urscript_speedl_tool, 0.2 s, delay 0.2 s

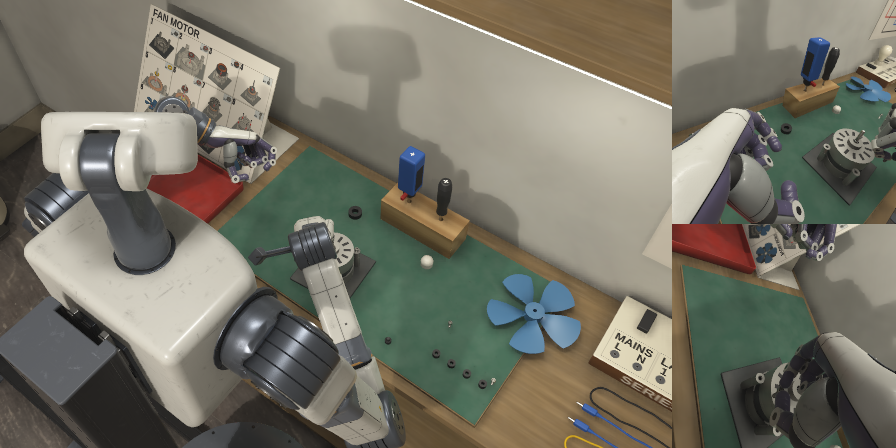R -78 1156 790, 9 99 5, -15 -3 99, 0, tips 18 35 106, 20 54 108, 6 44 64, -10 41 58, -22 41 52. L -194 1103 960, 38 71 -59, -84 0 -55, 22, tips 16 -21 106, 17 -72 108, 7 -43 74, -10 -40 66, -21 -39 60. Base. Camera 2085, -2 80 60, 100 2 0

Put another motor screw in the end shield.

speedl(in_tool([-0.005, 0.030, 0.042, 0.01, 0.00, -0.07]), a=5) # right
rq_move(255) # right
set_thumb([0.000, 0.000, 0.000]) # right
set_index([-0.002, -0.003, -0.006]) # right
set_middle([0.000, 0.000, 0.000]) # right
set_ring([0.000, 0.000, 0.000]) # right
set_little([0.000, 0.000, 0.000]) # right
speedl(in_tool([0.000, 0.000, 0.000, 0.00, 0.00, 0.00]), a=5) # left
rq_move(197) # left
set_thumb([0.000, 0.000, 0.000]) # left
set_index([0.000, 0.000, 0.000]) # left
set_middle([0.000, 0.000, 0.000]) # left
set_ring([0.000, 0.000, 0.000]) # left
set_little([0.000, 0.000, 0.000]) # left
set_base([0.000, 0.000, 0.00])
